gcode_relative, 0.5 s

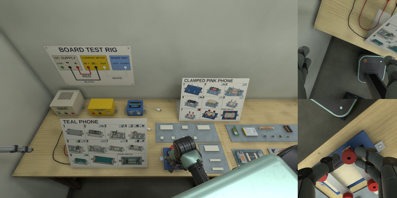R 283 -231 57, 0 1 -100, 81 58 0, 25, tips 0 -22 145, 12 21 146, -12 21 147. L 466 408 309, 17 0 -98, 0 -100 0, 126, tips 0 75 145, 12 -74 147, -12 -74 147. Base. Head -20 49. Camera 125 -25 833, 62 -22 -76, -34 -94 0

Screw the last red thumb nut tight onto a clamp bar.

T1 G91 G1 X1.9 Y-0.5 Z0.0 A0.0 B-0.1 C61.0 S25.0
